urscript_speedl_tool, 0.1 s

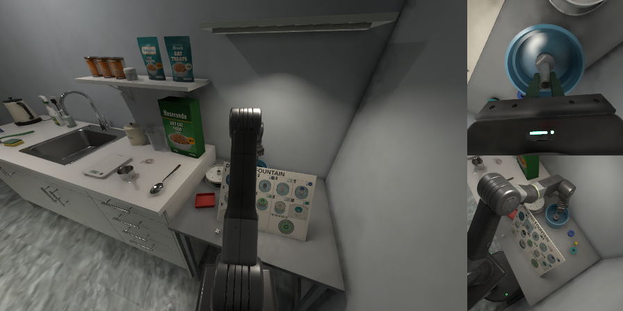R 128 585 786, 0 100 0, -52 0 86, 20. Base. Camera 720, 0 57 82, 100 0 0

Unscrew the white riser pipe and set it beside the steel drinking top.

speedl(in_tool([-0.002, 0.000, -0.025, 0.00, 0.00, 0.00]), a=5)
rq_move(253)
set_base([0.000, 0.000, 0.00])
